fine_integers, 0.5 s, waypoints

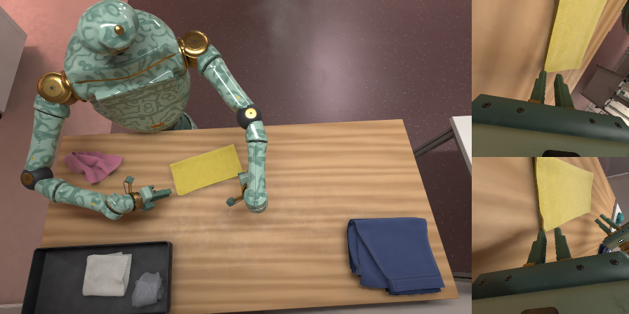R 464 -45 62, -12 76 -64, -11 64 76, 16. L 510 263 62, -64 2 -77, -77 2 64, 16. Base. Camera 798 130 1108, -34 13 -93, 35 94 0
46437,-4467,6209,2290,-27846,-12961,1604,51000,26290,6249,17910,-18517,-6753,1564,0,0,0

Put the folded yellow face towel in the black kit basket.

45832,-3371,8591,-3746,-27847,-11613,1904,50089,27141,8121,18912,-19454,-4845,1864,2,-3,-1
